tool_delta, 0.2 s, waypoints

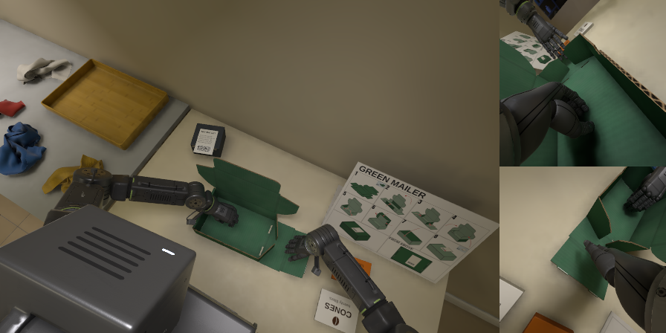R 208 969 159, 47 85 -23, -77 53 37, 25, tips 47 87 62, 23 121 81, 4 129 86, -15 122 82, -34 105 70. L -81 1020 296, 1 100 0, -96 1 28, 18, tips 13 -24 104, 18 -54 105, 4 -54 105, -10 -55 102, -23 -56 92. Base. Camera 1036, 1 89 46, 100 -1 0

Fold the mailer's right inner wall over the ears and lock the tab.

R502564464504499500501i500499500m500499501r500499500l500500500 L501501505501500501499t498499500i501501500m500500500r500500500l500499500 B500500500
